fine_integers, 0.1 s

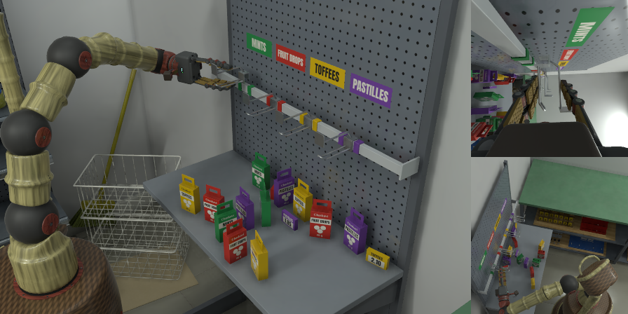R 512 438 369, 84 -54 0, 0 0 100, 47. Base. Camera 604 -994 924, -4 86 -51, 100 3 -4
51248,43779,36939,14268,7760,7828,4675,0,0,0

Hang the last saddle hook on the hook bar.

51538,43969,36162,14268,7763,7809,3717,15,-6,0
